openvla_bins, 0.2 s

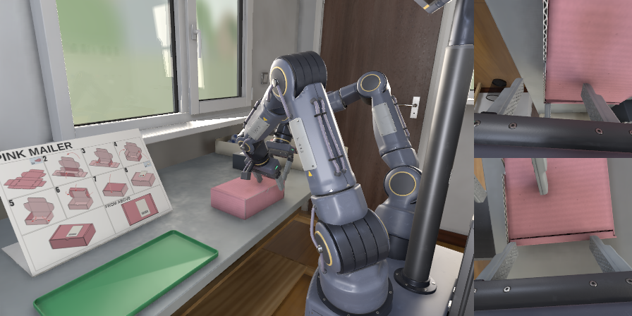R 133 61 1129, -29 95 -8, -76 -18 63, 100. L 116 86 1032, 33 66 67, -76 -24 61, 80. Base. Camera 447, 1 -96 -28

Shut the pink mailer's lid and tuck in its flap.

128 128 128 128 128 128 232 128 128 128 128 128 128 186 128 128 128
